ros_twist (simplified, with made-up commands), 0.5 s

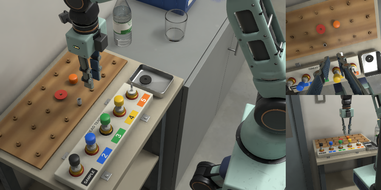R 516 -4 120, 0 0 -100, -12 -99 0, 25. Camera 115 690 961, 22 -62 -76, -94 -35 1

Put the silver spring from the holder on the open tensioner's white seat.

twist: {linear: {x: 0.069, y: 0.040, z: -0.105}, angular: {x: 0.00, y: 0.00, z: 0.00}}
gripper: {position: 0.025}
